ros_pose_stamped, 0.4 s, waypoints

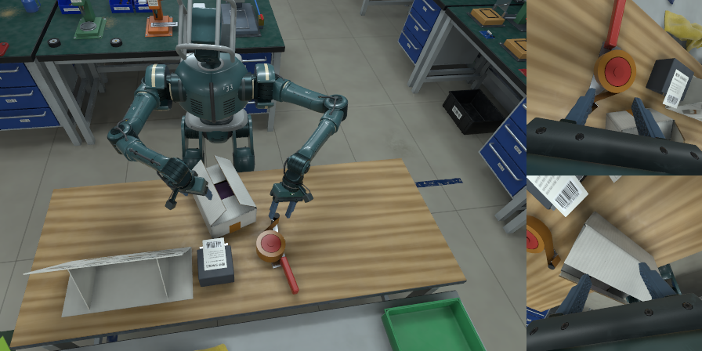R 513 -55 215, -25 21 -95, -32 -94 -12, 78. L 573 229 153, 36 -25 -90, 21 -91 34, 59. Base. Camera 1177 61 1167, -61 10 -79, 9 99 5
right_pose: {position: {x: 0.5133, y: -0.0552, z: 0.2154}, orientation: {x: -0.975, y: 0.151, z: 0.141, w: 0.085}}
right_gripper: {position: 0.0777}
left_pose: {position: {x: 0.5730, y: 0.2290, z: 0.1533}, orientation: {x: 0.965, y: 0.137, z: 0.163, w: 0.155}}
left_gripper: {position: 0.0595}
base: {forward: 0.0000, left: 0.0000, turn_left: 0.000}

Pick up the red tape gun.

right_pose: {position: {x: 0.5259, y: -0.0471, z: 0.2120}, orientation: {x: -0.993, y: 0.034, z: 0.096, w: 0.052}}
left_pose: {position: {x: 0.6195, y: 0.2344, z: 0.1335}, orientation: {x: 0.969, y: 0.131, z: 0.189, w: 0.094}}
base: {forward: 0.0000, left: -0.0002, turn_left: 0.000}
